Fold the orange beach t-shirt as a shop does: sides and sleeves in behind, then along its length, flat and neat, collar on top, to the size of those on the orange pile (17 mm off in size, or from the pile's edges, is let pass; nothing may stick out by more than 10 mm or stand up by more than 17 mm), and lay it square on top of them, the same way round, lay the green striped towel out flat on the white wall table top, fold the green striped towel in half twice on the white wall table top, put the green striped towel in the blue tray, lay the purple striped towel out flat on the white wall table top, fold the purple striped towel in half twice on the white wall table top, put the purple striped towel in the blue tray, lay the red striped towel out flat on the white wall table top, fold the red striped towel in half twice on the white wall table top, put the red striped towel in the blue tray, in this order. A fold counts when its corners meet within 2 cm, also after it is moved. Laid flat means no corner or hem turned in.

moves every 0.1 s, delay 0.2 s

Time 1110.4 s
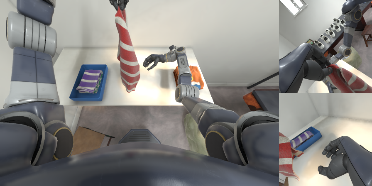C562 R514626374432550446438500579032t515524625i521570625m504571625r487571622l472573609e560603305 L485532352531594485415534539001t519463625i521447626m505448625r487453621l472451609e426539317 E500562

hold
hold
hold
hold
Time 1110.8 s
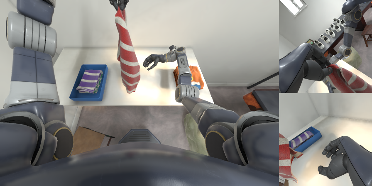C562 R514626374432550446438500579032t515524625i521570625m504571625r487571622l472573609e560603305 L485532352531594485415534539001t519463625i521447626m505448625r487453621l472451609e426539317 E500562

hold
hold
hold
hold
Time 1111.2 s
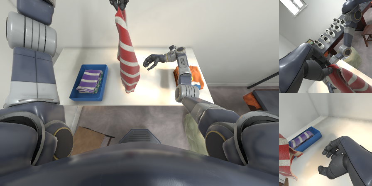C562 R514626374432550446438500579032t515524625i521570625m504571625r487571622l472573609e560603305 L485532352531594485415534539001t519463625i521447626m505448625r487453621l472451609e426539317 E500562

hold
hold
hold
hold
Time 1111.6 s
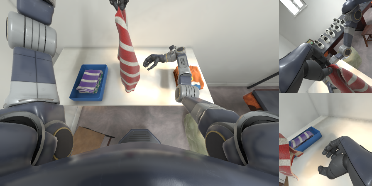C562 R514626374432550446438500579032t515524625i521570625m504571625r487571622l472573609e560603305 L485532352531594485415534539001t519463625i521447626m505448625r487453621l472451609e426539317 E500562

hold
hold
hold
hold
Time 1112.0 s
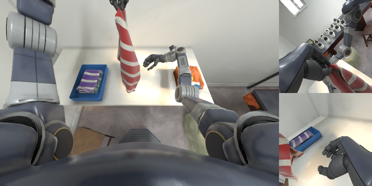C562 R514626374432550446438500579032t515524625i521570625m504571625r487571622l472573609e560603305 L485532352531594485415534539001t519463625i521447626m505448625r487453621l472451609e426539317 E500562

hold
hold
hold
hold
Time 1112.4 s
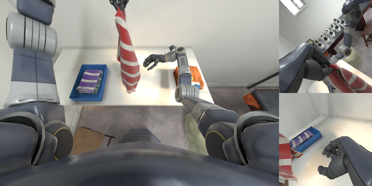C562 R514626374432550446438500579032t515524625i521570625m504571625r487571622l472573609e560603305 L485532352531594485415534539001t519463625i521447626m505448625r487453621l472451609e426539317 E500562

hold
hold
hold
hold
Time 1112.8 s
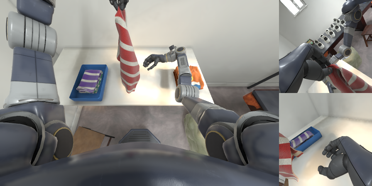C562 R514626374432550446438500579032t515524625i521570625m504571625r487571622l472573609e560603305 L485532352531594485415534539001t519463625i521447626m505448625r487453621l472451609e426539317 E500562

hold
hold
hold
hold
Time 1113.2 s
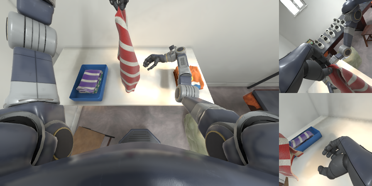C562 R514626374432550446438500579032t515524625i521570625m504571625r487571622l472573609e560603305 L485532352531594485415534539001t519463625i521447626m505448625r487453621l472451609e426539317 E500562

hold
hold
hold
hold
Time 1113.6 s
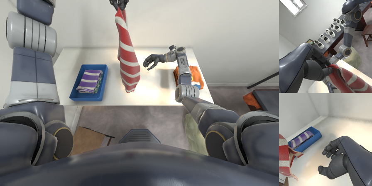C562 R514626374432550446438500579032t515524625i521570625m504571625r487571622l472573609e560603305 L485532352531594485415534539001t519463625i521447626m505448625r487453621l472451609e426539317 E500562

hold
hold
hold
hold
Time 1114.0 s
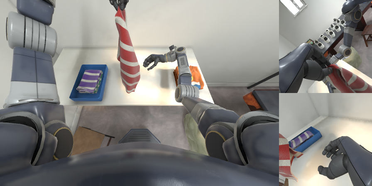C562 R514626374432550446438500579032t515524625i521570625m504571625r487571622l472573609e560603305 L485532352531594485415534539001t519463625i521447626m505448625r487453621l472451609e426539317 E500562

hold
hold
hold
hold
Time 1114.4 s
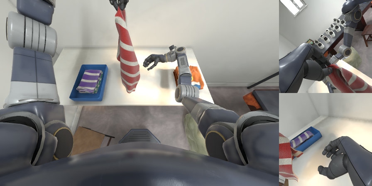C562 R514626374432550446438500579032t515524625i521570625m504571625r487571622l472573609e560603305 L485532352531594485415534539001t519463625i521447626m505448625r487453621l472451609e426539317 E500562

hold
R500499498500500501500 L501499497
R500498497499500502500 L502499496
R500498496498499502500 L502498496500501500500
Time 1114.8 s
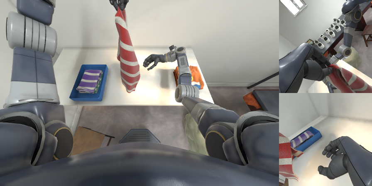C562 R514626374432550446438500579032t515524625i521570625m504571625r487571622l472573609e560603305 L485532352531594485415534539001t519463625i521447626m505448625r487453621l472451609e426539317 E500562

R501498496498499503500 L502498495500502500500
R501498496498499503500 L503498494501502500500
R500498495497499503500 L503498493500502500500
R500498494497499504500 L502497493500502500500
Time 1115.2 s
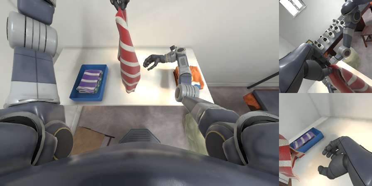C562 R515626373430546444437500578032t515524625i521570625m504571625r487571622l472573609e560602305 L486532351531594485415534541001t519463625i521447626m505448625r487453621l472451609e426539317 E500562

R500497494497499504500 L503497493500502500500e501496499
R500498495497499504500 L503497494500502500500e502496499
R500498495497499504500 L503497494500502500500e503496500
R500498495497499504500 L503497494500502500500e503497500
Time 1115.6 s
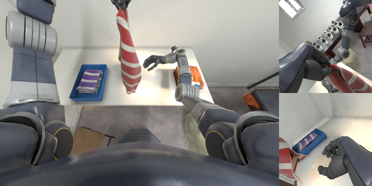C562 R514625371429539441436500577032t515524625i521570625m504571625r487571622l472573609e560602305 L487531348530594484416534543001t519463625i521447626m505448625r487453621l472451609e426538317 E500562

R500497495497499504500 L503498494500502500500e501497499
R500497494497499503500 L503498493500502500500
R500498494497499503500 L502497493500502500500
R500498494497499504500 L502497493500502500500
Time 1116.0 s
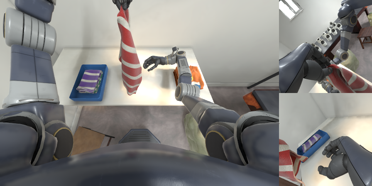C562 R514624369428532438435500576032t515524625i521570625m504571625r487571622l472573609e560602306 L489530346530594483418534546001t519463625i521447626m505448625r487453621l472451609e426537317 E500562

R500498495497499504500 L503497494500502500500
R500498495497499503500 L503498494
R500498495497499503500 L502498495500501500500e501498499
R500498496498499502500 L501498495500501499500e499496499
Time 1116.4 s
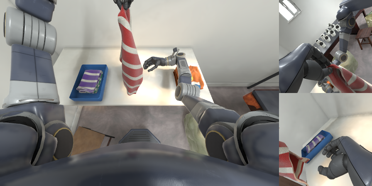C562 R514624367427525436434500575032t515524625i521570625m504571625r487571622l472573609e560601306 L490529344529594482419534548001t519463625i521447626m505448625r487453621l472451609e427537317 E500562

R500498496499499502500 L501498496e501498500
L501499497500501500500
hold
hold
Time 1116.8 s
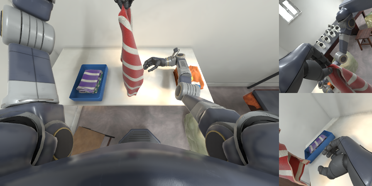C562 R515623366428521434433499574032t515524625i521570625m504571625r487571622l472573609e560601306 L490528343529594482420535549001t519463625i521447626m505448625r487453621l472451609e426536317 E500562

hold
hold
hold
hold
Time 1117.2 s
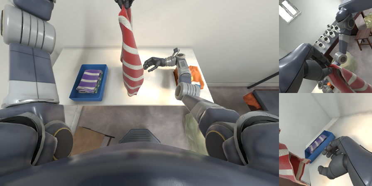C562 R514623366428521434433499574032t515524625i521570625m504571625r487571622l472573609e560601306 L491528343529594482420534550001t519463625i521447626m505448625r487453621l472451609e427536317 E500562

hold
R500498497
hold
R499499498
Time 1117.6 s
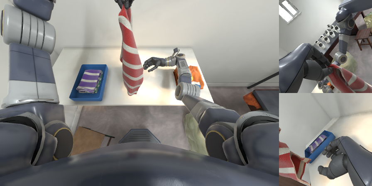C562 R515623366428521434433499574032t515524625i521570625m504571625r487571622l472573609e560601306 L491528343529594482420534549001t519463625i521447626m505448625r487453621l472451609e427536317 E500562

hold
hold
hold
hold
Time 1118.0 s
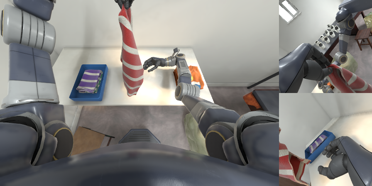C562 R514623366428521434433499574032t515524625i521570625m504571625r487571622l472573609e560601306 L491528343529594482420534549001t519463625i521447626m505448625r487453621l472451609e427536317 E500562

hold
R498498497
R496498496
R494498494499499500500
R493498493
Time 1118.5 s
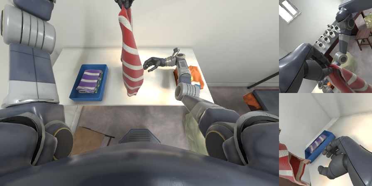C562 R514622366428521434433499574032t515524625i521570625m504571625r487571622l472573609e560602305 L491528343529594482420534549001t519463625i521447626m505448625r487453621l472451609e427536317 E500562

R491498492499498501500
R490497492
R490497492500498501500
R490498492
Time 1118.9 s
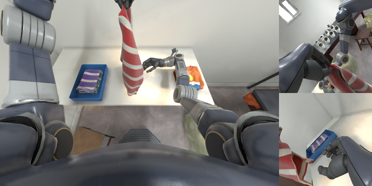C562 R511622364429519433431500573032t515524625i521570625m504571625r487571622l472573609e558604304 L491528343529594482420534549001t519463625i521447626m505448625r487453621l472451609e427536317 E500562

R489497492499498500500
R490497492
R491498493500499501500
R492498494500499501500
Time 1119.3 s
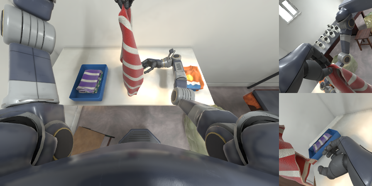C562 R507621361430519431429500571032t515524625i521570625m504571625r487571622l472573609e555606302 L491528343529594482420534549001t519463625i521447626m505448625r487453621l472451609e427536317 E500562

R494497495500499501500
R496498496
R498499497500499500500
R499499498
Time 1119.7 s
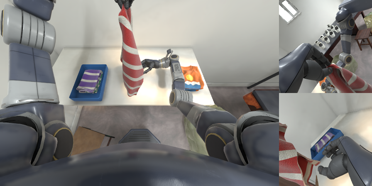C562 R503620359431518429428500570032t515524625i521570625m504571625r487571622l472573609e553608300 L491528343529594482420534549001t519463625i521447626m505448625r487453621l472451609e427536317 E500562

hold
hold
hold
hold
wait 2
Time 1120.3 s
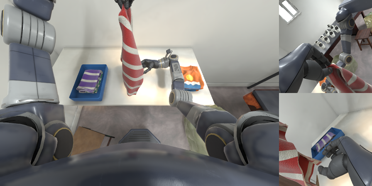C562 R503620358432518429428500569032t515524625i521570625m504571625r487571622l472573609e553608300 L491528343529594482420534549001t519463625i521447626m505448625r487453621l472451609e427536317 E500562

R501499499
hold
hold
hold
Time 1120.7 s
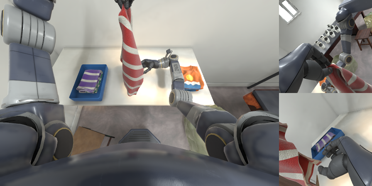C562 R503620358432518429428500569032t515524625i521570625m504571625r487571622l472573609e553608301 L491528343529594482420534549001t519463625i521447626m505448625r487453621l472451609e427536317 E500562

hold
R499500498
R498500498
R497500497
R494501496500499500500
R492502495
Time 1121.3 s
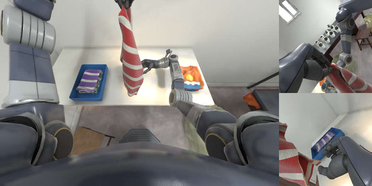C562 R502620358432518429428500569032t515524625i521570625m504571625r487571622l472573609e553608300 L491528343529594482420534549001t519463625i521447626m505448625r487453621l472451609e427536317 E500562

R492501495500499500500
R492501494500499500500
R491501493500499500500
R491501493500498500500
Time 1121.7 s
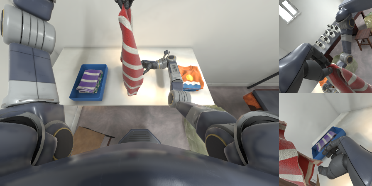C562 R499621357433517428427500568032t515524625i521570625m504571625r487571622l472573609e552608300 L491528343529594482420534549001t519463625i521447626m505448625r487453621l472451609e427536317 E500562

R492500493
R493500492500499500500
R493501491500499500500
R493500491500499500500
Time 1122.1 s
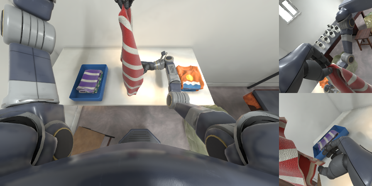C562 R495622354435517426425500566032t515524625i521570625m504571625r487571622l472573609e550609298 L491528343529594482420534549001t519463625i521447626m505448625r487453621l472451609e427536317 E500562

R493499491500499500500
R494500490500499500500
R495500490500499500500
R496500491
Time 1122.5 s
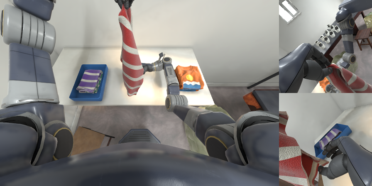C562 R492622351436517425424500565032t515524625i521570625m504571625r487571622l472573609e548612296 L491528343529594482420534549001t519463625i521447626m505448625r487453621l472451609e427536317 E500562

R497499493500499501500
R497499495
hold
hold
